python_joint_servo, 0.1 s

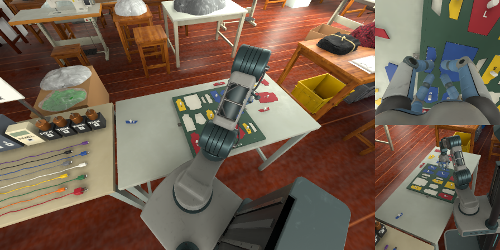R joints 80 -3 35 93 0 53 -103, 183 -583 61, 1 0 -100, 90 43 0, 30, tips 0 -24 157, 25 0 158, 0 25 157, -24 0 158. Torso joints 580. Base. Head -48 54. Camera -12 108 722, 39 -44 -81, -74 -67 0
arm.servo_j([1.404, -0.055, 0.604, 1.615, -0.006, 0.917, -1.790])
arm.gripper.move(0.030)
arm.move_thumb(0.000, -0.024, 0.157)
arm.move_index(0.025, 0.000, 0.158)
arm.move_middle(0.000, 0.025, 0.157)
arm.move_ring(-0.024, 0.000, 0.158)
torso.move(0.580)
base.move(0.000, 0.000, 0.000)
head.move(-0.837, 0.942)

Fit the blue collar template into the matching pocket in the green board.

arm.servo_j([1.328, -0.051, 0.498, 1.761, 0.001, 0.884, -1.584])
arm.move_middle(0.000, 0.025, 0.158)
